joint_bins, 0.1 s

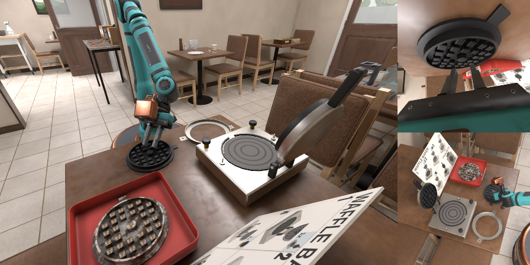R joints 0 -10 136 -66 39 98, 581 -131 802, 48 -58 -66, 76 64 0, 30. Camera 1152 -236 1200, -74 40 -54, 49 87 -2

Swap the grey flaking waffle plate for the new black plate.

129 130 129 124 126 133 70
